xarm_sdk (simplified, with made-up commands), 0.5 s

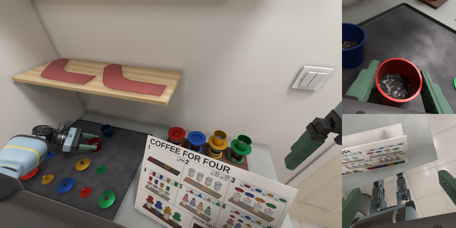R 300 -198 414, 0 0 -100, -14 -99 0, 110. L 471 512 53, 43 -75 -50, -87 -49 0, 57. Base. Head 15 40. Camera 135 22 620, 74 20 -64, 26 -97 0
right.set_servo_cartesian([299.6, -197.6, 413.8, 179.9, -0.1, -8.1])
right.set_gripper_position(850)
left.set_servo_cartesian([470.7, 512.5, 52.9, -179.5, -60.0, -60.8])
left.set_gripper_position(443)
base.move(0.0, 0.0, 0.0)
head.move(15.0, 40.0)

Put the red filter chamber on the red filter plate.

left.set_servo_cartesian([476.8, 492.1, 74.9, -179.6, -60.0, -62.7])
left.set_gripper_position(364)
head.move(14.8, 40.0)
